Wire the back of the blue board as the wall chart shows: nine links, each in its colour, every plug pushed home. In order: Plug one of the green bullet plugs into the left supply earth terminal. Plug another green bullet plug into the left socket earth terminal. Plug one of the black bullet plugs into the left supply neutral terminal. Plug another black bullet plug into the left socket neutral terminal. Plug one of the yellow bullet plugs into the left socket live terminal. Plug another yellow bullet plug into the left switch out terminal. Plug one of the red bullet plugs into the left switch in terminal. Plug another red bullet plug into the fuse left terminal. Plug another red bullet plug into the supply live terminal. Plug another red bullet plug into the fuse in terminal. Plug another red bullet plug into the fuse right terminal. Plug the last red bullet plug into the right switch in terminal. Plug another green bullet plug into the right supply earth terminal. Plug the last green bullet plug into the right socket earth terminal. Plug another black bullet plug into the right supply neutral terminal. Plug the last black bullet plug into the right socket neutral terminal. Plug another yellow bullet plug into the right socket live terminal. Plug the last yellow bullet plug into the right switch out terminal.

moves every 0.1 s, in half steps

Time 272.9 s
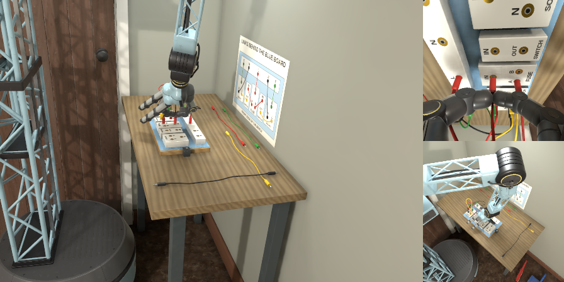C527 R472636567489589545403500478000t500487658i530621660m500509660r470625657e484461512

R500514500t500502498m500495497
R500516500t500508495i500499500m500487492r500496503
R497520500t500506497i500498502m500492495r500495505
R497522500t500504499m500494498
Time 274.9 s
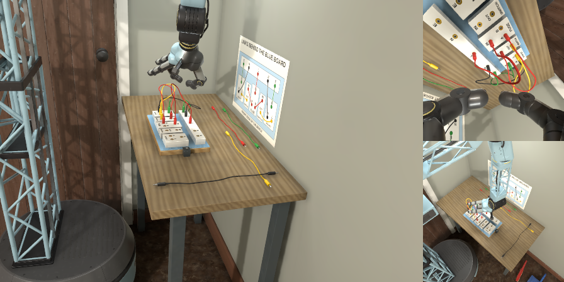C527 R480602566493587549412472538014t500480658i530622660m500517660r470625657e481425537

R509496594495578526500e500494510
R508500589492576527500e500494510
R508500583490574527500
R507498578490572527500
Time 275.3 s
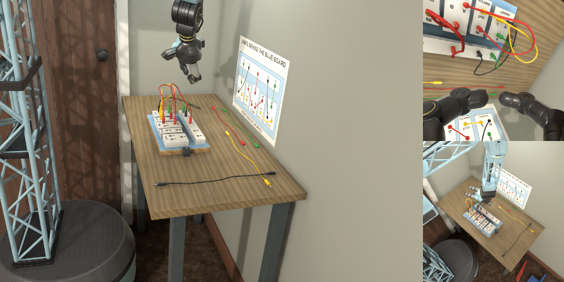C527 R482601585503589545454461580014t500481658i530622659m500518660r470625657e482424542

R508498573489568524500
R507500568489564522500
R506502559488560519500
R506504555488554513500
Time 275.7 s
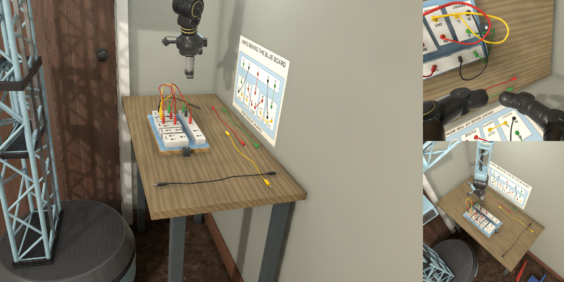C527 R484601599506594534505465594014t500481658i530622659m500518660r470625657e482421561

R505504554486552512500
R506508552484548511500
R507514548483544510500
R508518543480542510500
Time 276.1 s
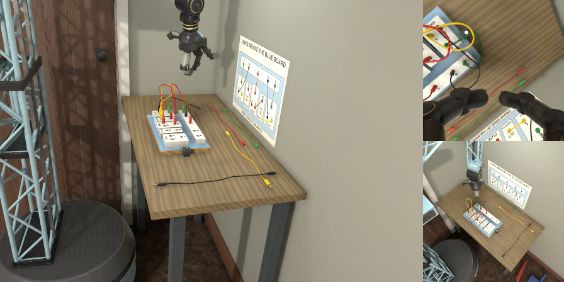C527 R485604610508597521542478588014t500481658i530622659m500518660r470625657e479420585

R506520545480542510500
R509538552476548515500
R511560556473556520500
R512580554473556522500
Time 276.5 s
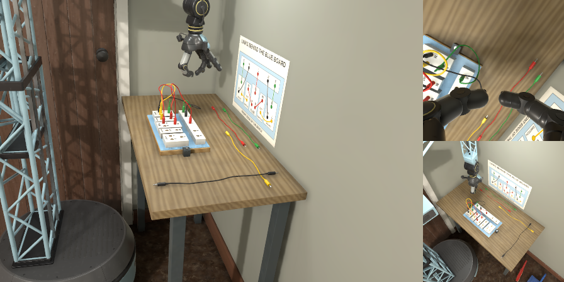C527 R487612620500600502573498568014t500481658i530622659m500518660r470625657e475428610

R509596544479548522500
R507606530484542521500
R507610520491536518500
R505604516495530514500
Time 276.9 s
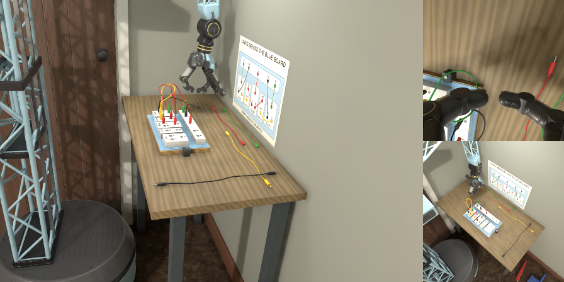C527 R488631626484598492589518542014t500481658i530622659m500518660r470625657e478453621

R503578510498518509500
R500548503
R500520500501502498500
R500506500
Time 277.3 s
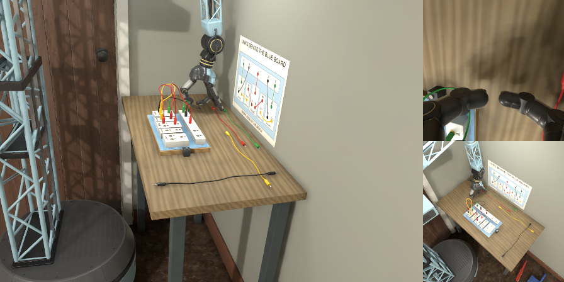C527 R488646628478597492592524531014t500481658i530622659m500518660r470625657e480466621

hold
hold
R500500497
R500504497
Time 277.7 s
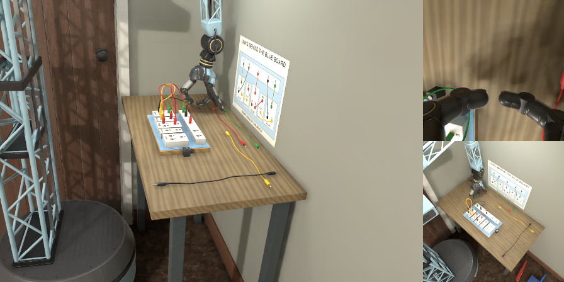C527 R488646628478597492592523531014t500481658i530622659m500518660r470625657e480466621

R500508500
R500510500
R500512500
R500512500
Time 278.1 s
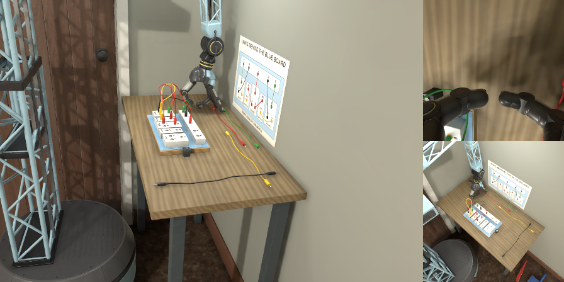C527 R488649628478597492592523531014t500481658i530622659m500518660r470625657e480468621

R500512500
R500510500
R500510500i500502498
R500498500i500502498
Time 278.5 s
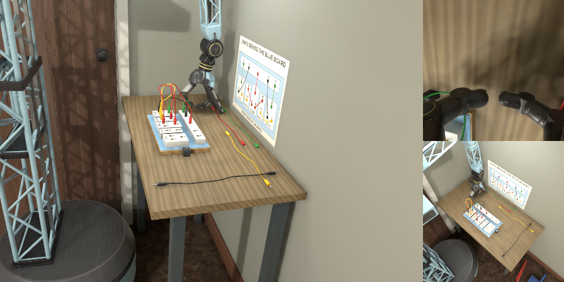C527 R488651628479597493592522531014t500481658i530623659m500518660r470625657e481470621

Ri500503498r500499501
Ri500504496r500500499
Ri500503497
Ri500501499
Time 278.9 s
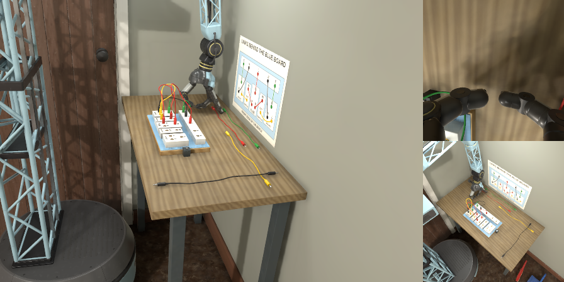C527 R488650628479597492592523531014t500481658i530625657m500518660r470623658e480469621

Rr500502498
R497500498
R489500494502500501500
R476500492r500504496
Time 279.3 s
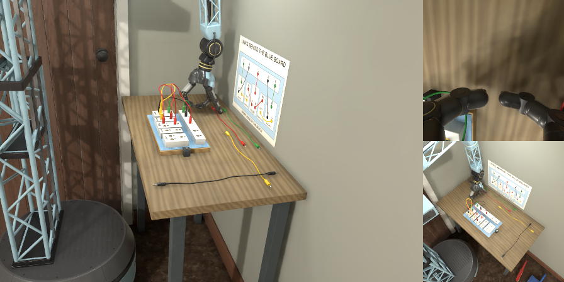C527 R487650628479597493592523531014t500481658i530625657m500518660r470621660e481469621

R458500486
R442502481r500505496
R431502478r500505495
R428500476r500505495
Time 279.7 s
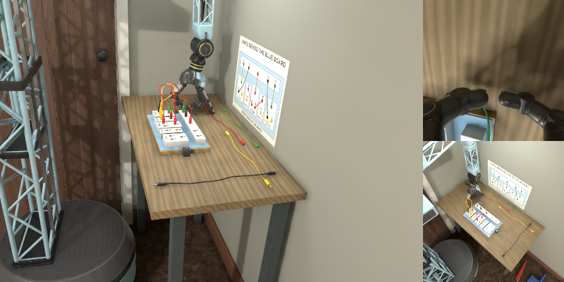C527 R478650625479597493592522531014t500481658i530625656m500518660r470623658e480467621

R431500476r500502498
R441500478r500500501
R458500486
R476494492
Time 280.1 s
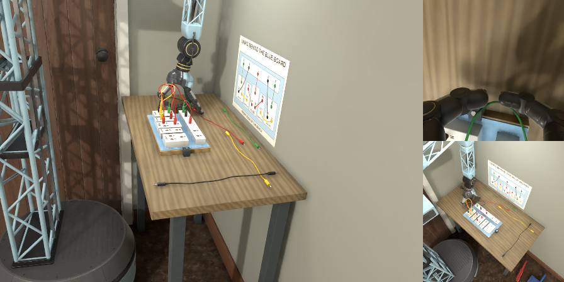C527 R464650620478597493592523531014t500481658i530625657m500518660r470626656e480466621

R491480496
R503472500
R504480501
hold
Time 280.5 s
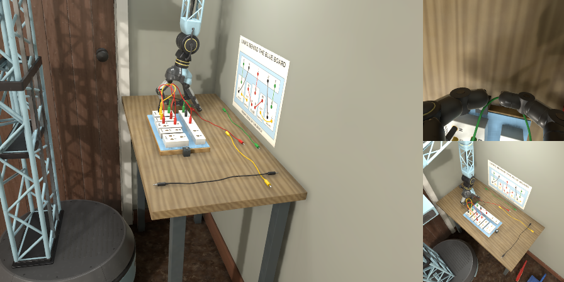C527 R463646620478597493592523531014t500481658i530625657m500518660r470624658e480462621

R500500500
hold
hold
hold
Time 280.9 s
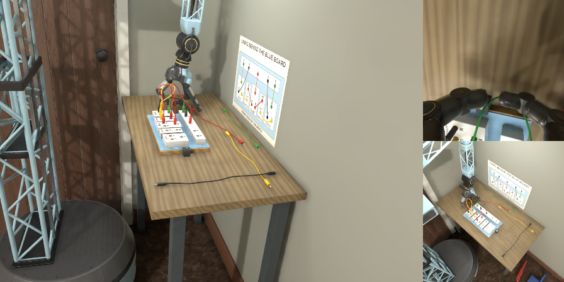C527 R463646620478597493592523531014t500481658i530625657m500518660r470624658e480462621

hold
hold
hold
hold
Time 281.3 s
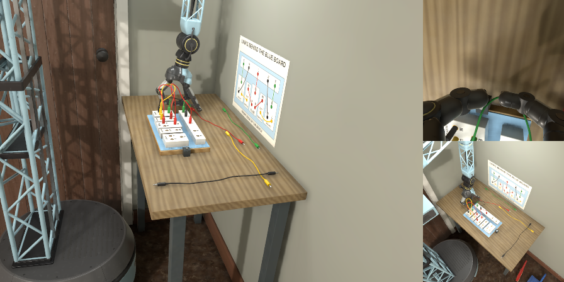C527 R463646620478597493592523531014t500481658i530625657m500518660r470624658e480462621

hold
hold
hold
hold
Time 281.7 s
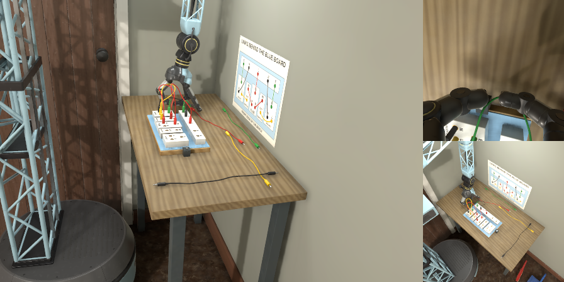C527 R463646620478597493592523531014t500481658i530625657m500518660r470624658e480462621

hold
hold
hold
hold
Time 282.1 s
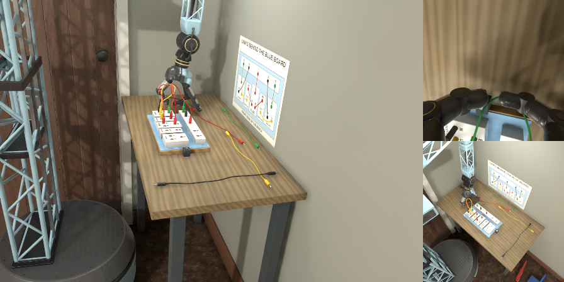C527 R463646620478597493592523531014t500481658i530625657m500518660r470624658e480462621

R506484505504504488500
R513468510508508473500
R518458516508512459500
R523458520507514448500
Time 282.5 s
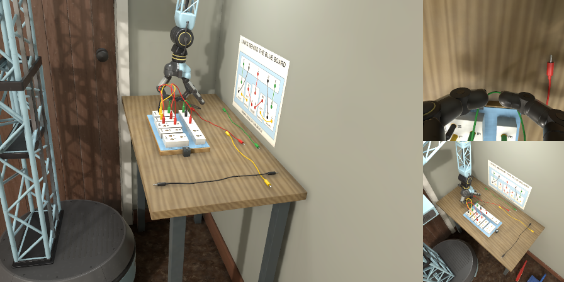C527 R465642621491600497596510528014t500481658i530625657m500518660r470624658e476455624

R528462523509512444500
R524474518520506453500e482508527
R523488510530500463500e524530475
R521496506538494469500e549550442
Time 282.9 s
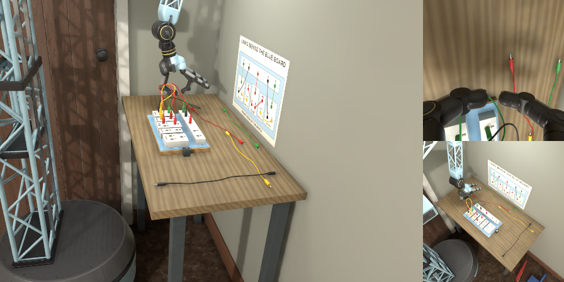C527 R472634626529595511593469519014t500481658i530625657m500518660r470624658e473455630

R517498508542486477500e562558414
R511502508546480482500e568568393
R514504505545478486500
R518504503542476497500
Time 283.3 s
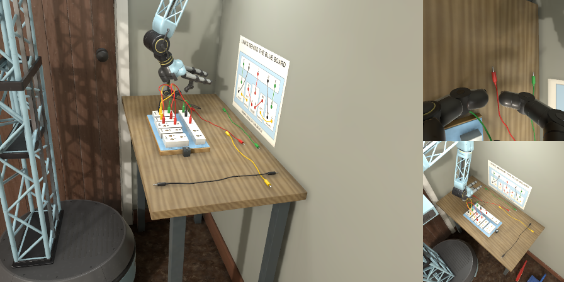C527 R476634629538582543585451518014t500481658i530625657m500518660r470624658e485467612

R521504506540472503500
R521506508532472511500
R521508508520474523500e520498430
R524508511512474531500e505490476
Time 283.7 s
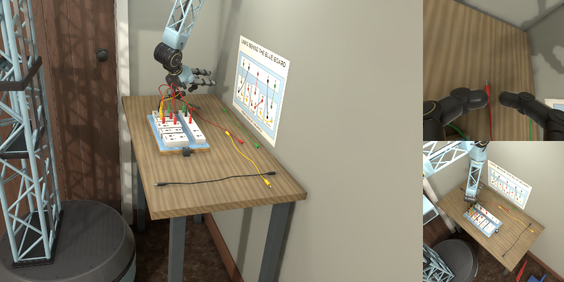C527 R480635632522573565586454523014t500481658i530625657m500518660r470624658e492471592

R523514510505476534500e501492496
R523518510500480533500e503500490
R522526507500482533500e504518488
R522544507502482531500e502548501
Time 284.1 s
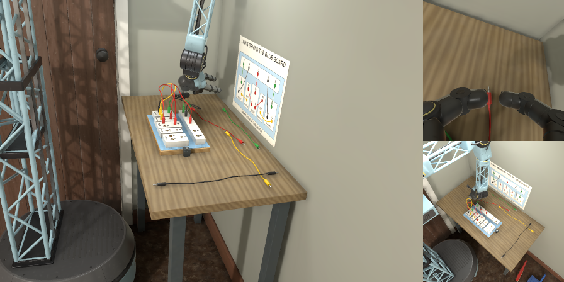C527 R484638634494573569590474535014t500481658i530625657m500518660r470624658e492472591

R518560506503482530500
R511558506501488518500
R503544500500496507500
R500522497
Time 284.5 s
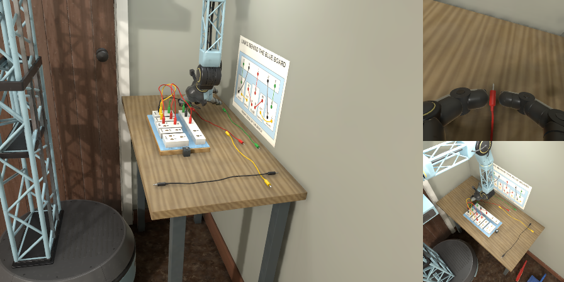C527 R486650635477570568589487543014t500481658i530625657m500518660r470624658e491486593

hold
hold
hold
hold
R502502501
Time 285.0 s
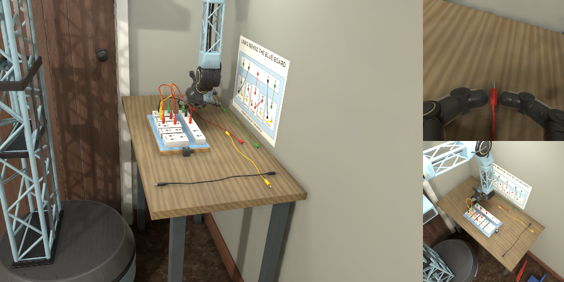C527 R486650635478570568589487543014t500481658i530625657m500518660r470624658e491486593

R503508502
R503510502
R504510501
R504510501
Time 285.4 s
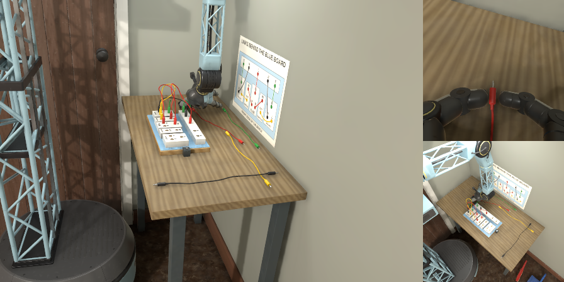C527 R487652635478570568589487543014t500481658i530625657m500518660r470624658e491488593

R502510501
R500510500
R500510500
R500510500
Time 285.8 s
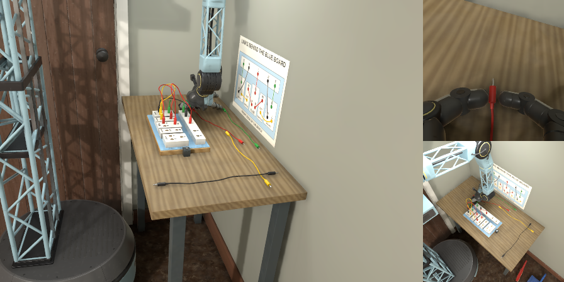C527 R487655635478570568589487543014t500481658i530625657m500518660r470624658e491491593

R500510500
R500498500
Rt500499501
hold
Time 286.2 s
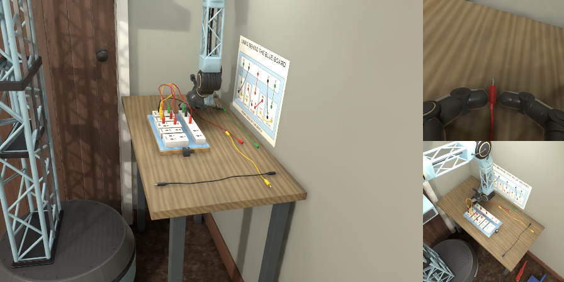C527 R487655635478570568589487543014t500481658i530625657m500518660r470624658e491490593

hold
R500500500
hold
Rt500503500m500497500
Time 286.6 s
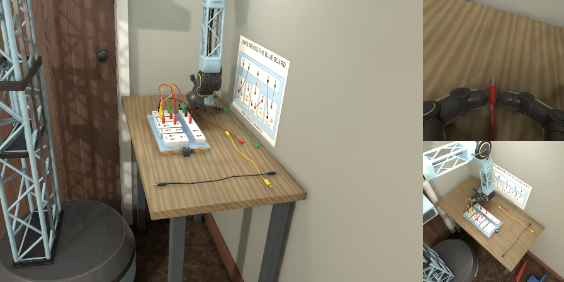C527 R487655635478570568589487543014t500481658i530625657m500518660r470624658e491491593

Rt500505500m500495500
hold
Rt500504500m500495500
Rt500504500m500495500
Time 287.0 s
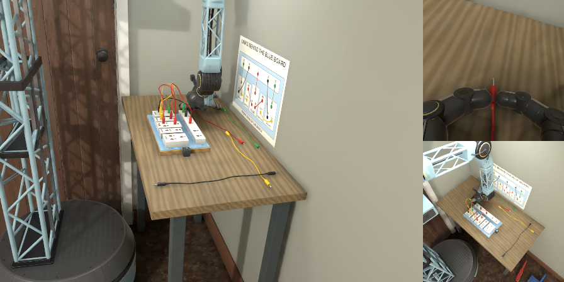C527 R487655635478570568589487543004t500485658i530625657m500512660r470624658e491491593

Rm500495500
Rt500503498i500498502m500493496r500499500
Rt500508493i500493506m500484489r500496503
Rt500514490m500477483r500493506
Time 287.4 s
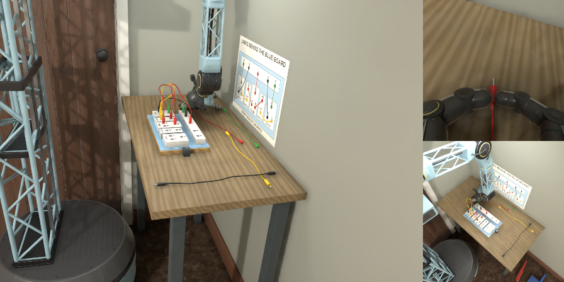C527 R487655635478570568589487543003t500485658i530621660m500512660r470619662e491491593

Rt500514490i500492506r500493506
Rt500515490i500492506m500476483r500492506
Ri500492506r500492506
Ri500492505r500492506
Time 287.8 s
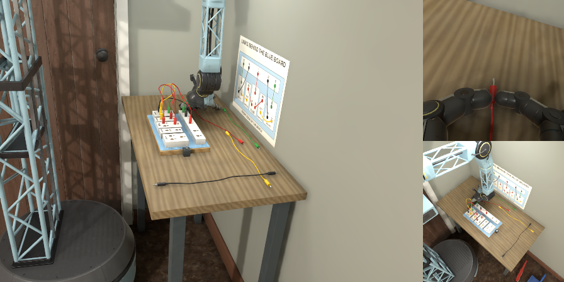C527 R487655635478570568589486543003t500485658i530613666m500512660r470616664e491490593

Ri500492505
R498500499t500516490i500492505r500492505
R498496499i500492505r500493505
R498488499i500492505
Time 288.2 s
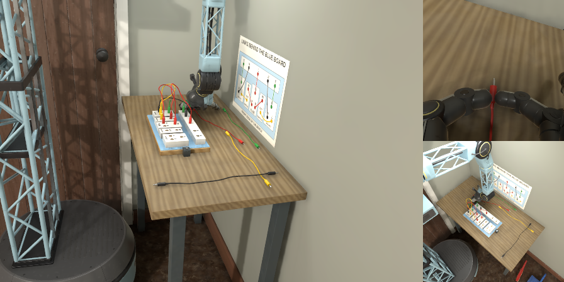C527 R487654635479570568589486543003t500485659i530603673m500512660r470612668e491490593

R501478496i500494503r500493505
R504470491r500496502
R508464486
R507468488i500497501r500501499
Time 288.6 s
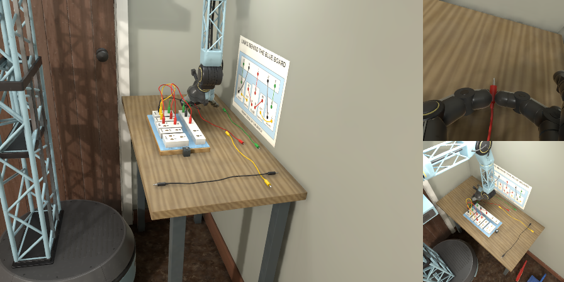C527 R488647633478570568589487543003t500486659i530598675m500512660r470603674e492484593

hold
hold
R500500500
hold
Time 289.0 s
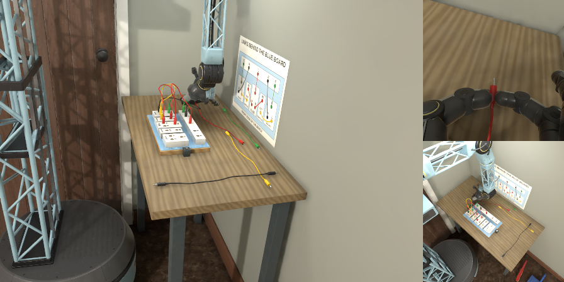C527 R488646633478570568589487543003t500486659i530595676m500512660r470603673e492482592

hold
R507478488498498499500
R516450475496494495500
R529418462492490491500
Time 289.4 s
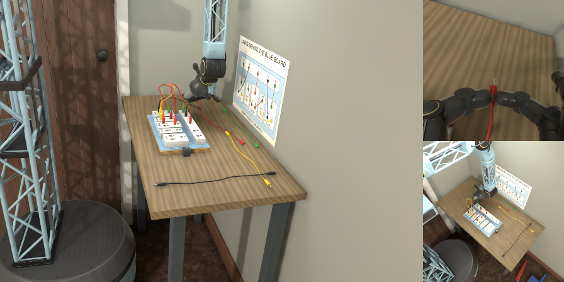C527 R490641630478571567588486545003t500486659i530595676m500512660r470603673e492476592

R534396451488486489500
R536386445490484487500
R534386441490484487500
R535388434491484488500
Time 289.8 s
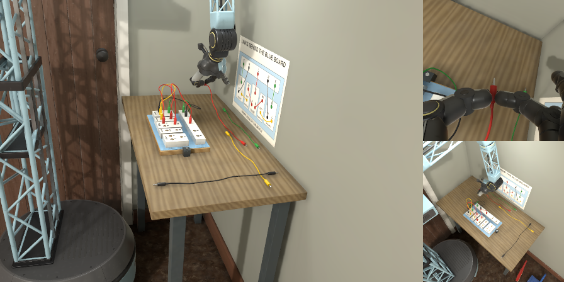C527 R498615616479579558581481556003t500486659i530595676m500512660r470603673e489451594

R534392428491484488500e474394488
R533398420491484488500
R530402413491486488500
R527406408493486490500
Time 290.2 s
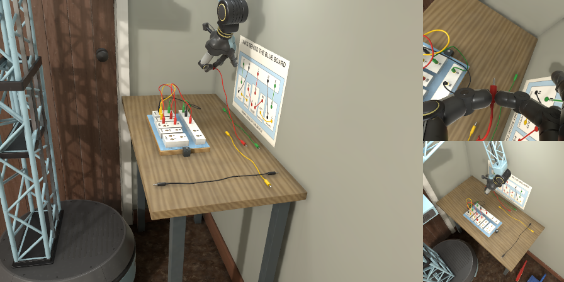C527 R505593599481584551572477565003t500486659i530595676m500512660r470603673e483430590

R525408404493486490500
R523410402494486488500
R523412402494486488500
R520414397494486488500
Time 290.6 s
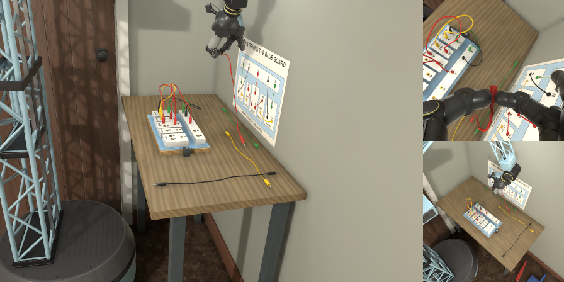C527 R511574578485588545563473573003t500486659i530595676m500512660r470603673e477414584

R513418397494486488500
R498430393494484485500e469442452
R480442390493482482500
R461460388493480480500
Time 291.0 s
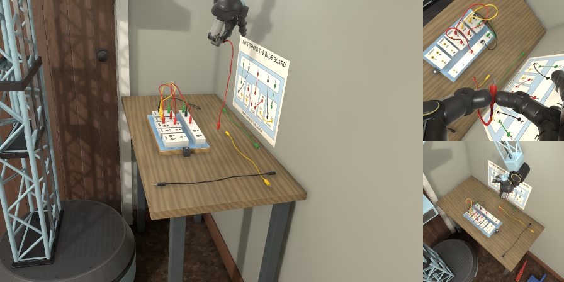C527 R509560554491591540549469581003t500486659i530595676m500512660r470603673e470402574

R445476394494480478500
R439488392494480478500
R438492386492480477500
R441494383495480476500
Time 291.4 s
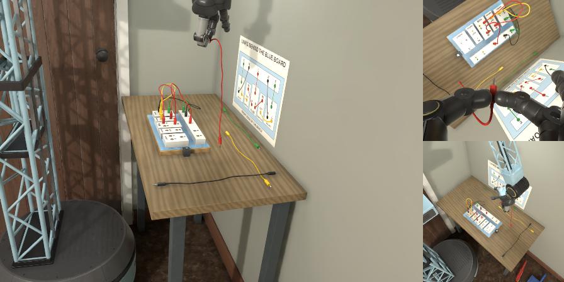C527 R496557530502593536530465589003t500486659i530595676m500512660r470603673e464394558

R442498381495482476500e473482397
R448502383495484476500e485498414
R453508387497484478500e510524447
R460528397497484478500e540556463
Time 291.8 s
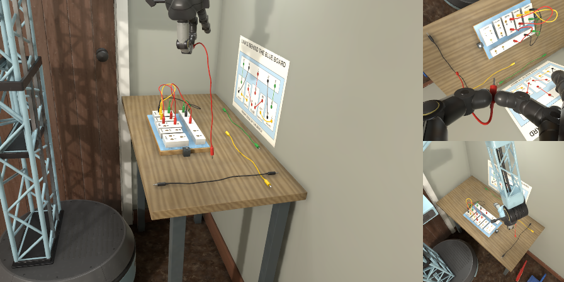C527 R486558508513593536515463592003t500486659i530595676m500512660r470603673e461394541

R468548406496484475500e548572449
R474574421496484475500e538580419
R480604443497486478500e530592400
R489624474498486479500e527604400
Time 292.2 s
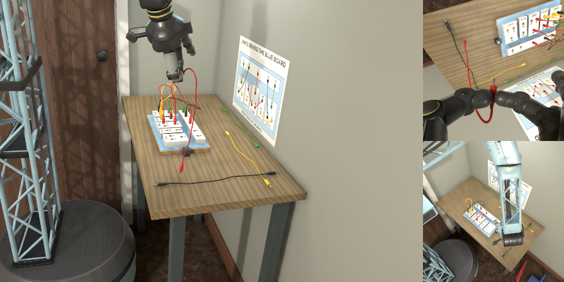C527 R481577490526589537495463593003t500486659i530595676m500512660r470603673e470411525

R495632504498484476500t500516489i500499500m500476485e526610409
R494620528499482472500e519606422
R488600549500478467500
R482578567498474463500
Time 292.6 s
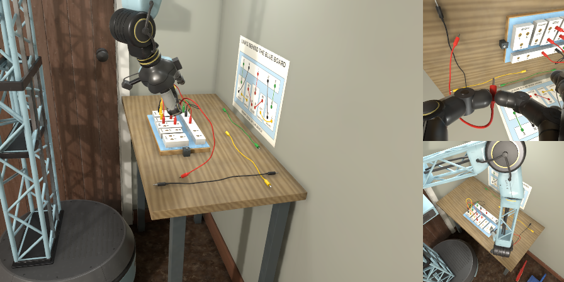C527 R479601497538582542473466590003t500486659i530594676m500511661r470603673e475434507

R477558590496470462500
R475544609495468464500
R473538620492466464500
R469536624490466467500
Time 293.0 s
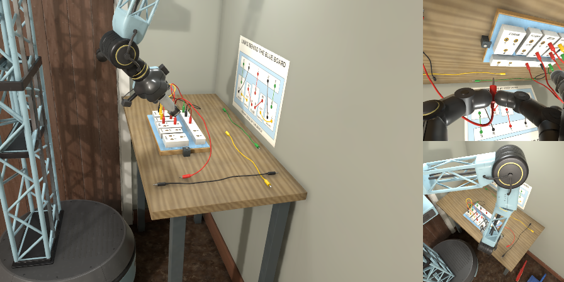C527 R474609517547574548448479583003t500486659i530594676m500512661r470603673e477449503

R468538626492468471500
R466540625494472475500
R465548619494478478500
R465556614496482482500
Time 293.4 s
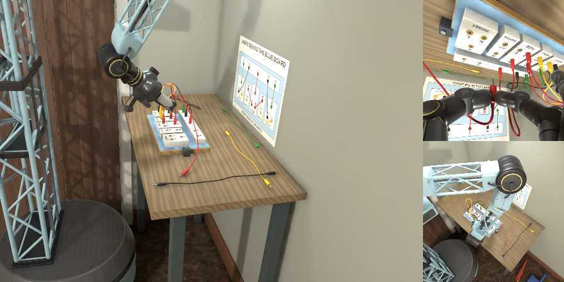C527 R466620547551567555428498569003t500486659i530594676m500512661r470603673e483467509

R470568597498486486500
R478576573498490489500
R488568543499494494500
R494550518m500476483
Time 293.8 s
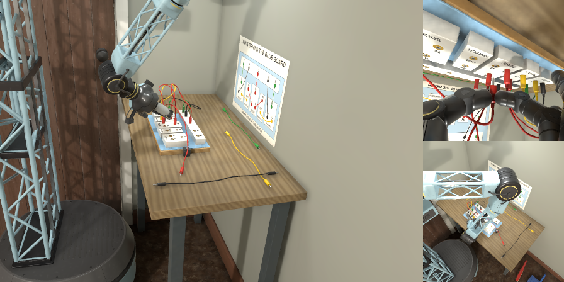C527 R462634561551564557424503565003t500486659i530594676m500512661r470603673e486489515

R498526503
R498508499500500500500
hold
R500500500
